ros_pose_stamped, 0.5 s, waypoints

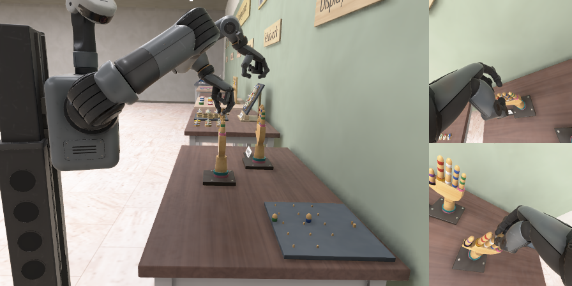R 501 121 1010, 1 2 -100, 86 -52 0, 3, tips 17 38 123, 24 57 124, 6 57 124, -14 43 57. L 656 195 1124, 0 0 -100, -100 -3 0, 14, tips 17 -25 107, 26 -68 110, 6 -44 75, -13 -40 67. Base. Camera 130 -974 1156, 29 93 -23, 96 -29 3
right_pose: {position: {x: 0.5009, y: 0.1207, z: 1.0102}, orientation: {x: -0.871, y: -0.491, z: -0.009, w: 0.007}}
right_gripper: {position: 0.0031}
right_thumb: {thumb_x: 0.0169, thumb_y: 0.0376, thumb_z: 0.1227}
right_index: {index_x: 0.0244, index_y: 0.0574, index_z: 0.1238}
right_middle: {middle_x: 0.0056, middle_y: 0.0572, middle_z: 0.1239}
right_ring: {ring_x: -0.0135, ring_y: 0.0428, ring_z: 0.0568}
left_pose: {position: {x: 0.6558, y: 0.1952, z: 1.1244}, orientation: {x: -0.718, y: 0.696, z: -0.001, w: 0.001}}
left_gripper: {position: 0.0142}
left_thumb: {thumb_x: 0.0171, thumb_y: -0.0250, thumb_z: 0.1073}
left_index: {index_x: 0.0259, index_y: -0.0678, index_z: 0.1095}
left_middle: {middle_x: 0.0056, middle_y: -0.0437, middle_z: 0.0747}
left_ring: {ring_x: -0.0131, ring_y: -0.0404, ring_z: 0.0666}
base: {forward: 0.0000, left: 0.0000, turn_left: 0.000}

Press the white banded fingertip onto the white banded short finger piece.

right_pose: {position: {x: 0.5008, y: 0.1209, z: 1.0051}, orientation: {x: -0.871, y: -0.491, z: -0.001, w: 0.008}}
right_gripper: {position: 0.0000}
right_thumb: {thumb_x: 0.0171, thumb_y: 0.0369, thumb_z: 0.1226}
right_index: {index_x: 0.0245, index_y: 0.0567, index_z: 0.1240}
right_middle: {middle_x: 0.0056, middle_y: 0.0565, middle_z: 0.1239}
right_ring: {ring_x: -0.0135, ring_y: 0.0429, ring_z: 0.0568}
left_pose: {position: {x: 0.6580, y: 0.1958, z: 1.1230}, orientation: {x: -0.718, y: 0.696, z: 0.000, w: 0.000}}
left_gripper: {position: 0.0141}
left_thumb: {thumb_x: 0.0172, thumb_y: -0.0250, thumb_z: 0.1073}
left_index: {index_x: 0.0256, index_y: -0.0673, index_z: 0.1095}
left_middle: {middle_x: 0.0056, middle_y: -0.0436, middle_z: 0.0746}
left_ring: {ring_x: -0.0133, ring_y: -0.0407, ring_z: 0.0662}
